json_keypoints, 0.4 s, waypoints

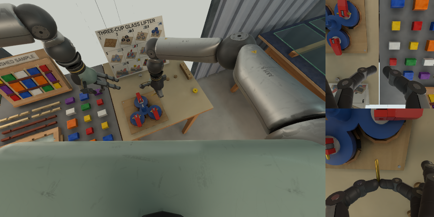R 528 30 71, 0 0 -100, 88 47 0, 0, tips 0 -11 129, 23 82 144, 0 6 130, -23 84 143. L 446 312 222, 0 0 -100, -30 95 0, 10, tips 0 15 145, 23 -102 129, 0 -13 146, -23 -102 129. Base. Camera 117 2 720, 42 -1 -91, -1 -100 0
{"right": {"points": [528.2, 30.6, 191.3, 519.3, 25.5, 71.3, 536.9, 34.9, 71.3], "thumb": [0.0, -11.0, 128.5], "index": [23.0, 82.4, 143.5], "middle": [0.0, 6.2, 130.3], "ring": [-23.0, 84.1, 143.1]}, "left": {"points": [446.3, 312.3, 342.2, 441.5, 326.6, 222.2, 450.7, 297.6, 222.2], "thumb": [0.0, 14.9, 145.1], "index": [23.0, -102.4, 129.3], "middle": [0.0, -13.2, 146.4], "ring": [-23.0, -102.3, 129.1]}, "base": [0.0, 0.0, 0.000]}

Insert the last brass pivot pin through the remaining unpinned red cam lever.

{"right": {"points": [511.1, 71.1, 180.0, 501.3, 67.0, 60.0, 519.9, 74.5, 60.0], "thumb": [0.0, -7.2, 126.4], "index": [23.0, 82.0, 143.7], "middle": [0.0, 1.2, 127.1], "ring": [-23.0, 88.5, 140.3]}, "left": {"points": [445.8, 312.3, 342.1, 440.9, 327.1, 222.1, 450.3, 297.3, 222.1], "thumb": [0.0, 15.1, 144.3], "index": [23.0, -102.9, 129.5], "ring": [-23.0, -102.4, 128.9]}, "base": [0.0, 0.1, 0.000]}
